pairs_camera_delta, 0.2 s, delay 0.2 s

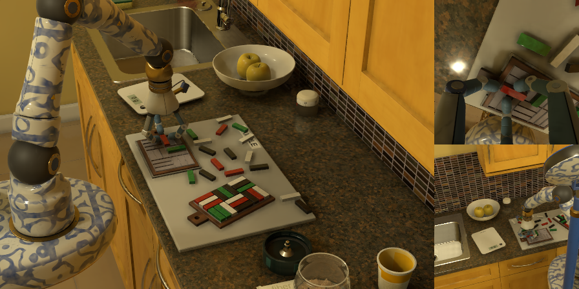R -143 -18 1927, 1 84 54, 34 51 -79, 28, tips 0 -22 133, 19 11 133, -19 11 133. Base. Camera 1056, -1 -84 -54

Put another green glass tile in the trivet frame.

position x=+38 y=-21 z=+16 rotation rx=+0.0 ry=-2.9 rz=-1.9 grip=+1 thumb thumb_x=+0 thumb_y=+0 thumb_z=+0 index index_x=+0 index_y=+0 index_z=+0 middle middle_x=+0 middle_y=+0 middle_z=+0 | base forward=+0 left=+0 turn_left=+0.0
